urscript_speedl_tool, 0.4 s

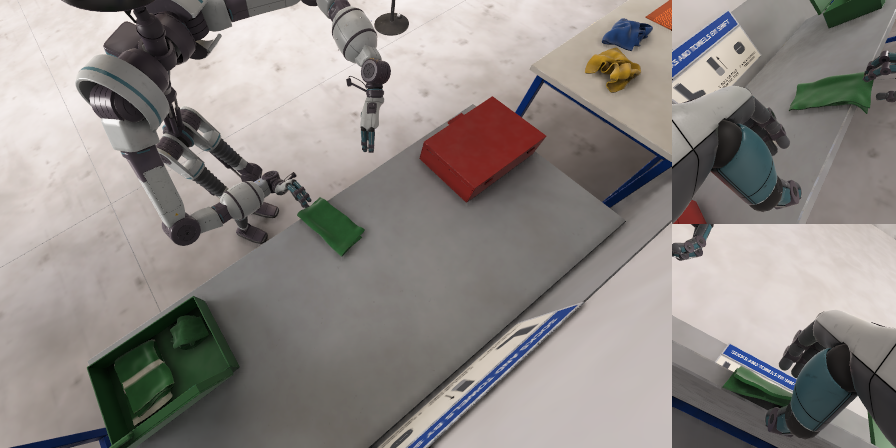R -208 1168 650, 66 18 -73, 13 -98 -13, 56, tips 21 20 153, 30 96 154, 6 96 155. L 53 1013 831, -1 98 -17, 8 17 98, 48, tips 21 -24 154, 30 -92 155, 6 -93 155. Base. Camera 1988, -6 90 42, 100 7 0

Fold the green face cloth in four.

speedl(in_tool([0.001, 0.005, 0.023, 0.00, 0.00, 0.00]), a=5) # right
rq_move(134) # right
set_thumb([0.000, 0.000, 0.000]) # right
set_index([0.000, 0.000, 0.000]) # right
set_middle([0.000, 0.000, 0.000]) # right
speedl(in_tool([0.000, 0.000, 0.000, 0.00, 0.00, 0.00]), a=5) # left
rq_move(151) # left
set_thumb([0.000, 0.000, 0.000]) # left
set_index([0.000, 0.000, 0.000]) # left
set_middle([0.000, 0.000, 0.000]) # left
set_base([0.000, 0.000, 0.000])
